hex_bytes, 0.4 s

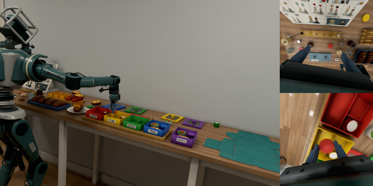R -140 493 1533, 0 100 1, -21 -1 98, 48. L -1022 306 2164, 0 100 0, 82 0 -57, 102. Base. Camera 585, 2 23 97, 100 -10 0

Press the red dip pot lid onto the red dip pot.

800800800800800800A8C80080080080080080012BA8FAEE800
